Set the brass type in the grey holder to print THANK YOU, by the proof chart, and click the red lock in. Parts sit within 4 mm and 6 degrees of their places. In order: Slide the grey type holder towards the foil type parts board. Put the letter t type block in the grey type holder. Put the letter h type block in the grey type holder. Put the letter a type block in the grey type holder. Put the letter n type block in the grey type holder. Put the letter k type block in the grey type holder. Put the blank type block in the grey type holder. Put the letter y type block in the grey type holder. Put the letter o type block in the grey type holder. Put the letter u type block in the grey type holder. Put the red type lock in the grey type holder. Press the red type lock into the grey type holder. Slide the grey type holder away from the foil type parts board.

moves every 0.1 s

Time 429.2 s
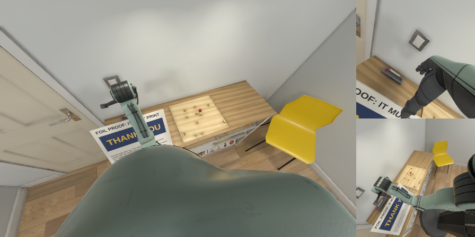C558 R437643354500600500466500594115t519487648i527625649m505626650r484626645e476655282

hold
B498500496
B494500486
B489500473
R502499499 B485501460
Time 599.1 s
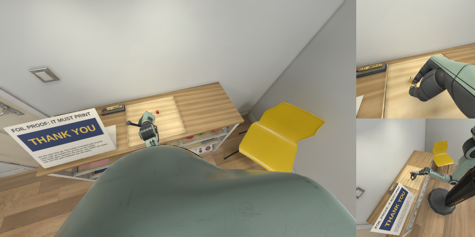C558 R440682350443580520535502594003t519539649i522568650m508554578r487551569e501666236

R495501494500512500500
R494501495499513500500
R494500497499513500500
R493500499500514500500
R490501500500515500500
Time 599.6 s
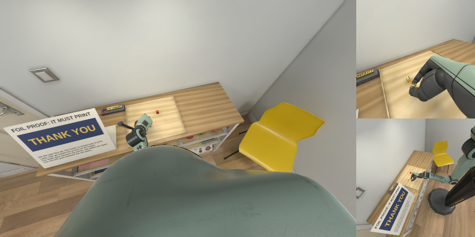C558 R437682349450580534558502581003t519539649i522568650m508554578r487551569e501666238

R488501502500515500500
R485501506500516500500
R483502510499518500500
R480503514499518500500
R477503518500517499500
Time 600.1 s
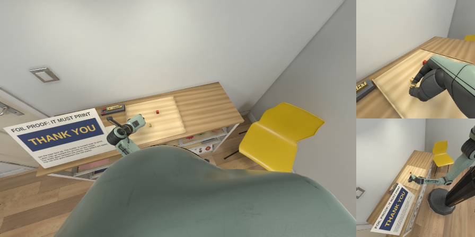C558 R428683355464580548582502558003t519539649i522568650m508554578r487551569e488665250

R475504522500515499500
R475505525499512500500
R481508521499507500500
R491513512500503500500
R498515504
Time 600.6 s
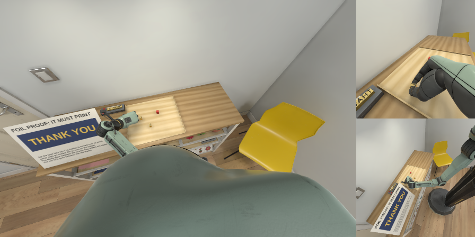C558 R419689365473580553590502544003t519539649i522568650m508554578r487551569e473660263

R500513500
R501510499
R500508500
R500505500
hold
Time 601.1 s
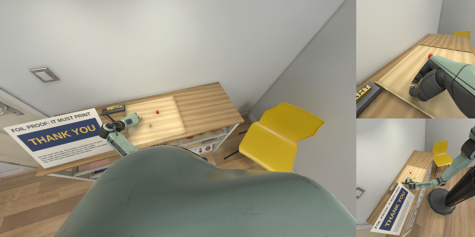C558 R419693365472580553590502544003t520539649i522568650m508554578r487551569e473661262

hold
R500500500
hold
Rt500503499i500497499
Rt499500500i500499500
Rt500499500i500501500
